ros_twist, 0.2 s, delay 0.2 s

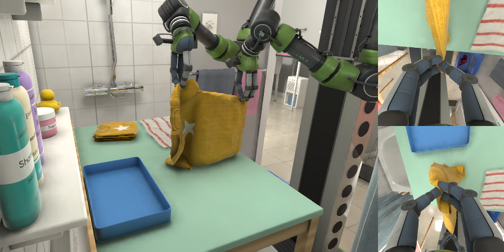R 585 -11 1093, 10 22 -97, 2 -98 -22, 0, tips 0 -8 145, 12 4 146, -12 4 146. L 348 -24 1030, 0 0 -100, 1 -100 0, 0, tips 0 4 145, 12 -7 146, -12 -7 146. Base. Camera 895 693 1238, -41 -85 -34, -91 42 3

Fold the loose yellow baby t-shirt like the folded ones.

right_twist: {linear: {x: 0.001, y: 0.088, z: -0.096}, angular: {x: -0.22, y: 0.02, z: 0.00}}
right_gripper: {position: 0.000}
right_thumb: {thumb_x: 0.000, thumb_y: 0.000, thumb_z: 0.000}
right_index: {index_x: 0.000, index_y: 0.000, index_z: 0.000}
right_middle: {middle_x: 0.000, middle_y: 0.000, middle_z: 0.000}
left_twist: {linear: {x: 0.000, y: 0.071, z: -0.092}, angular: {x: 0.00, y: 0.00, z: 0.00}}
left_gripper: {position: 0.000}
left_thumb: {thumb_x: 0.000, thumb_y: 0.000, thumb_z: 0.000}
left_index: {index_x: 0.000, index_y: 0.000, index_z: 0.000}
left_middle: {middle_x: 0.000, middle_y: 0.000, middle_z: 0.000}
cmd_vel: {linear: {x: 0.000, y: 0.000}, angular: {z: 0.00}}
